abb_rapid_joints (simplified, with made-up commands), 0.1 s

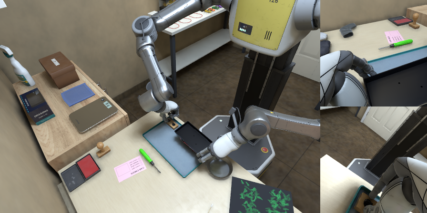R joints 67 35 -88 89 108 -84 -119, 511 -137 34, 1 0 -100, -100 0 -1, 6, tips 16 35 134, 17 66 135, 7 47 81, -11 43 72. L joints 11 40 -45 120 16 -57 71, 521 128 59, -4 -46 -89, -100 -1 4, 82, tips 11 -2 134, 27 -100 135, 8 -100 135, -11 -47 60. Torso joints 768. Base. Camera 919 392 777, -40 -59 -70, -77 63 -8
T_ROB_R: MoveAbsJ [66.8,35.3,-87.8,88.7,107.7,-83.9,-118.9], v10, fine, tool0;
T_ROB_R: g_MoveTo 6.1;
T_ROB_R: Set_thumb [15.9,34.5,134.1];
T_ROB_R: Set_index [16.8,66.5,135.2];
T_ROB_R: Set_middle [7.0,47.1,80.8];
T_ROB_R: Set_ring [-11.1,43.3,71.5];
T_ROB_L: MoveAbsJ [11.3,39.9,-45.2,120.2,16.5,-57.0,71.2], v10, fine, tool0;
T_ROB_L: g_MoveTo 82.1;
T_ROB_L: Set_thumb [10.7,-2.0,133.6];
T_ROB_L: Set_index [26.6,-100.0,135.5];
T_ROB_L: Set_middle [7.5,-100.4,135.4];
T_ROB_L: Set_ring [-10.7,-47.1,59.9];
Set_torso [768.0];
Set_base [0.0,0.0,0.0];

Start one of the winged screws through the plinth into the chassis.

T_ROB_R: MoveAbsJ [66.8,35.5,-87.7,88.7,107.7,-83.9,-118.9], v10, fine, tool0;
T_ROB_R: g_MoveTo 6.5;
T_ROB_R: Set_thumb [15.7,34.4,134.1];
T_ROB_R: Set_index [16.7,66.9,135.2];
T_ROB_R: Set_middle [6.9,46.3,80.3];
T_ROB_R: Set_ring [-11.1,43.9,71.1];
T_ROB_L: g_MoveTo 67.2;
T_ROB_L: Set_thumb [10.6,-34.0,131.6];
T_ROB_L: Set_index [25.6,-84.6,136.6];
T_ROB_L: Set_middle [6.9,-85.0,134.3];
T_ROB_L: Set_ring [-10.6,-46.5,60.3];
Set_base [0.1,0.0,0.0];
